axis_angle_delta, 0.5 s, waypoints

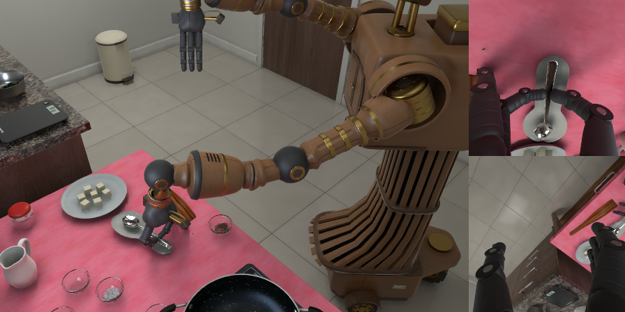R 666 33 363, 0 0 -100, 0 100 0, 126, tips 0 -75 145, 23 74 147, 0 74 147, -23 74 147. L 738 472 22, 13 3 -99, 55 83 10, 4, tips 0 14 130, 23 -86 142, 0 -8 131, -23 -82 143. Camera 485 1210 921, 4 -78 -63, -100 -4 -1

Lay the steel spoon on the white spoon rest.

right position: 0.0 -0.1 0.1; rotation: -0.09 0.20 -0.97 0.1
left position: 0.0 -0.1 0.0; rotation: 0.08 -0.54 -0.84 0.1; gripper: 3.0; thumb: 0.0 1.4 0.0; index: 0.0 -0.9 -0.6; middle: 0.0 -1.7 0.0; ring: 0.0 -1.0 -0.6
